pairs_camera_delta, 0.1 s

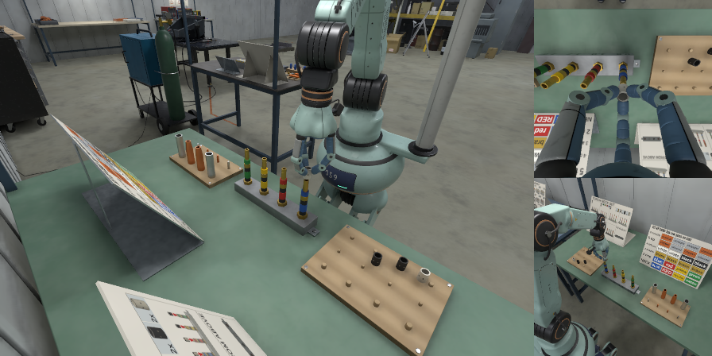R 93 -24 606, -2 83 56, 26 54 -80, 13, tips 0 -15 146, 13 7 146, -12 7 146. Base. Camera 496, 2 -83 -56

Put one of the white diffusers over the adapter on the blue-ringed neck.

position x=+0 y=+4 z=+3 grip=-13 thumb thumb_x=+0 thumb_y=+10 thumb_z=-5 index index_x=-11 index_y=-7 index_z=-6 middle middle_x=+12 middle_y=-6 middle_z=-7 | base forward=+0 left=+0 turn_left=+0.0
